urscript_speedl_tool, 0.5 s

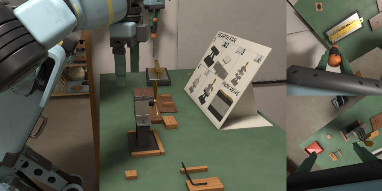R -38 184 655, 0 100 0, 21 0 98, 110. L 52 165 1538, -4 100 1, -69 -2 -73, 31. Base. Camera 440, -1 34 94, 100 2 0

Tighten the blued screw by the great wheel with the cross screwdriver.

speedl(in_tool([0.000, 0.000, 0.000, 0.00, 0.00, 0.00]), a=5) # right
rq_move(0) # right
speedl(in_tool([0.023, -0.025, 0.031, -0.01, 0.01, -0.44]), a=5) # left
rq_move(205) # left
set_base([0.000, 0.000, 0.000])
